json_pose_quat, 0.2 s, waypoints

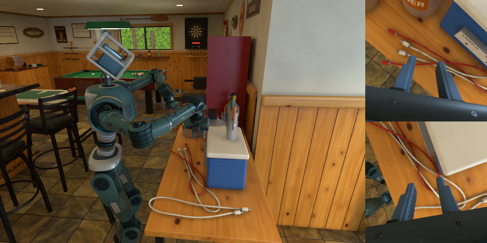R 484 -231 1127, 17 38 -91, 92 -40 0, 33. L 428 133 1121, 46 12 -88, 25 -97 0, 33. Base. Camera 258 -1245 1605, 13 93 -36, 99 -14 -1
{"right": {"position": [0.484, -0.231, 1.127], "rotation": [0.113, -0.818, -0.536, -0.177], "gripper": 0.033}, "left": {"position": [0.428, 0.133, 1.121], "rotation": [0.033, -0.962, -0.120, -0.242], "gripper": 0.033}, "base": [0.000, 0.000, 0.000]}

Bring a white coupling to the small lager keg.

{"right": {"position": [0.483, -0.231, 1.127], "rotation": [0.113, -0.818, -0.536, -0.178]}, "left": {"position": [0.427, 0.132, 1.122], "rotation": [0.033, -0.962, -0.119, -0.242]}, "base": [-0.002, 0.005, 0.117]}
